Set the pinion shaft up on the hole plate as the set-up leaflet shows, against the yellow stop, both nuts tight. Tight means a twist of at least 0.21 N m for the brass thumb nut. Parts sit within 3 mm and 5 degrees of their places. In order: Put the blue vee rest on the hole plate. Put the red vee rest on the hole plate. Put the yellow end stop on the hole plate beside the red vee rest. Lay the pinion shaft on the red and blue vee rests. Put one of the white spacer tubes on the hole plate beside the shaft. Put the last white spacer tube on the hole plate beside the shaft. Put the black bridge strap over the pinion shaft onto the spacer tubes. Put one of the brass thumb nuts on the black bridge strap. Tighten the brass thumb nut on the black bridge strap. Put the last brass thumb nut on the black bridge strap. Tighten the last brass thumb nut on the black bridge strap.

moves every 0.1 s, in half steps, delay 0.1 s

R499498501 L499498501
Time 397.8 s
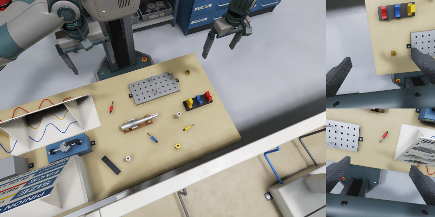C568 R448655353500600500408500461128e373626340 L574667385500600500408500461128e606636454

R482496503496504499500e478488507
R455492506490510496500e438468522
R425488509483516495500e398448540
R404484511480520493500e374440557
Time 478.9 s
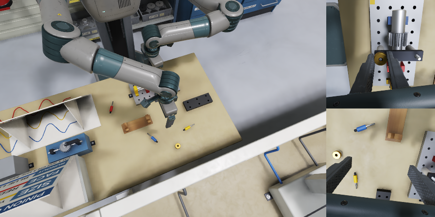C568 R514702324500600500463500593122e435615348 L501714384500600500531500405026e580643414

L497502503500644500500e499502499
L497502503500644500500
L497502503501644499500
L499502501501644499500e499498499
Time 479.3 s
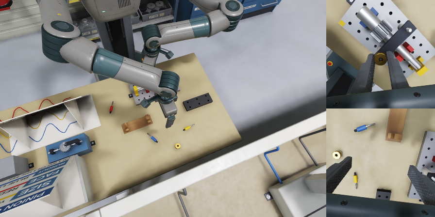C568 R514702324500600500463500593122e435615348 L501714384500600500453500412026e580643414

L499502501501644499500
L499502501501644499500
L499502501500644500500
L499502501500644500500e500500500
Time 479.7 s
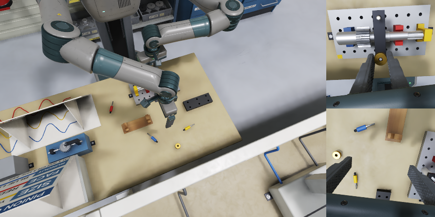C568 R514702324500600500463500593122e435615348 L501714384500600500404500473026e580642414

L499502501500644500500
L499502501499644499500
L499502501499644499500
L499502501499636499500
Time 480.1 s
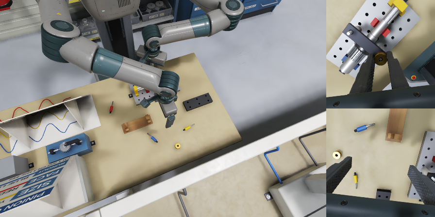C568 R514702324500600500463500593122e435615348 L501714384500600500414500551026e580642414

L499502501499598499500
L499502501499556499500
hold
hold
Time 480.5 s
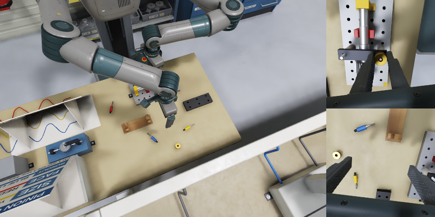C568 R514702324500600500463500593122e435615348 L501714384500600500450500587026e580642414

hold
hold
L499502501500500500515
L499502501500500500509
